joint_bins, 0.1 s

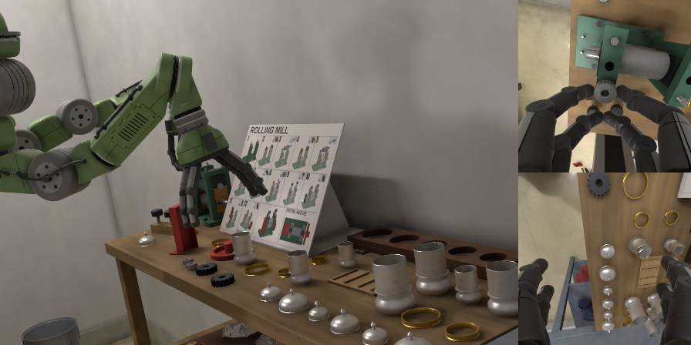R joints 45 -24 92 57 119 149 74, 380 -499 184, 14 -15 -98, 99 1 14, 126, tips 18 -74 147, 18 74 147, -18 74 147, -18 -74 147. L joints 0 28 67 12 61 -148 159, 603 191 174, -10 -1 -99, 16 -99 0, 23, tips 18 20 146, 18 -20 147, -18 -8 147, -18 6 147. Torso joints 703. Base. Camera -134 -1593 430, 47 87 -16, 85 -50 -17

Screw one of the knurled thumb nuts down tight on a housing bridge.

128 128 128 128 128 128 128 255 128 128 128 128 128 128 128 128 128 128 128 128 128 128 128 128 128 128 128 7 128 127 128 128 129 128 128 128 128 128 128 128 128 128 128 128
